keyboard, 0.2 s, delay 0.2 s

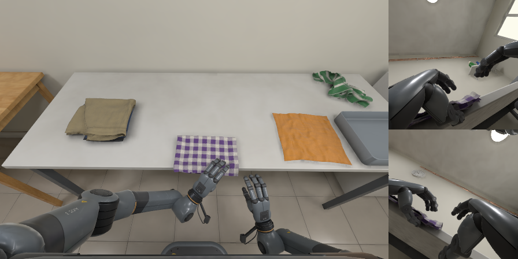R 212 676 248, -25 11 96, -3 -99 10, 83, tips 16 -4 123, 28 96 125, 6 96 124, -17 97 121. L 118 654 299, 69 17 70, -13 98 -11, 53, tips 17 -13 124, 27 -81 125, 6 -84 125, -16 -81 121. Base. Head 0 52. Camera 1464, 0 78 62, 100 0 0

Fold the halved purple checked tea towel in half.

R> x1 L> a1 r5 s5 x10 index 0 2 0 middle 0 3 0 ring 0 1 0
